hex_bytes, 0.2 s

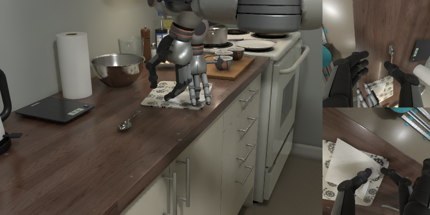R 103 428 1266, 1 100 -2, 13 -2 -99, 20, tips 0 -20 145, 23 102 129, 0 18 147, -23 100 131. L -2 312 999, -30 94 15, -83 -34 44, 37, tips 0 28 144, 23 -26 147, 0 -26 147, -23 -26 146. Base. Camera 465, -1 35 94, 100 2 0

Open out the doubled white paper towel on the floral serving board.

80B80B844800800800D6C800800800800800800800800800800800800800800800800800800B69800800800800800800800800800800800800800800800
